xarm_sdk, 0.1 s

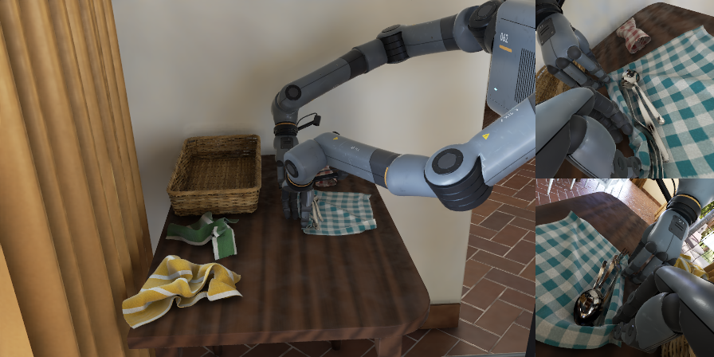R 565 -264 44, 1 1 -100, 4 100 1, 0, tips 16 38 124, 24 50 125, 6 50 125, -13 48 121. L 554 -122 23, 0 -1 -100, -13 99 -1, 29, tips 17 -24 123, 26 -70 125, 6 -70 124, -15 -70 121. Base. Camera 647 1064 648, -1 -92 -40, -100 3 -4
right.set_servo_cartesian([564.7, -264.0, 44.4, 179.4, 0.4, 177.5])
right.set_gripper_position(0)
right.move_thumb(15.7, 38.3, 123.8)
right.move_index(23.7, 50.1, 124.8)
right.move_middle(5.6, 50.2, 125.0)
right.move_ring(-12.6, 47.6, 120.9)
left.set_servo_cartesian([553.9, -122.4, 22.9, -179.6, 0.2, -172.3])
left.set_gripper_position(260)
left.move_thumb(16.8, -24.1, 123.1)
left.move_index(25.6, -70.3, 124.9)
left.move_middle(5.6, -69.6, 124.3)
left.move_ring(-14.6, -70.0, 121.1)
base.move(0.0, 0.0, 0.0)

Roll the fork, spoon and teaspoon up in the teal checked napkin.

right.set_servo_cartesian([564.7, -264.0, 44.6, 179.4, 0.4, 177.4])
right.move_thumb(19.1, 59.4, 115.9)
right.move_index(22.8, 36.2, 119.1)
right.move_middle(5.6, 43.8, 121.8)
right.move_ring(-12.2, 47.6, 120.9)
left.set_servo_cartesian([553.1, -122.2, 17.2, -179.6, 0.2, -172.3])
left.set_gripper_position(262)
left.move_thumb(17.0, -24.2, 123.1)
left.move_index(25.4, -71.1, 124.9)
left.move_middle(5.6, -69.7, 124.3)
left.move_ring(-14.8, -70.1, 121.1)
